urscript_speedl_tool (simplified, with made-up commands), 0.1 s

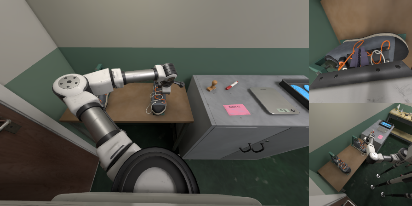R 66 477 502, 0 90 43, -1 43 -90, 5. Base. Camera 602, 0 77 63, 100 0 0

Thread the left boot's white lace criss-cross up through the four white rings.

speedl(in_tool([0.072, 0.002, -0.007, 0.00, 0.00, 0.00]), a=5)
rq_move(255)
set_base([0.000, 0.000, 0.00])
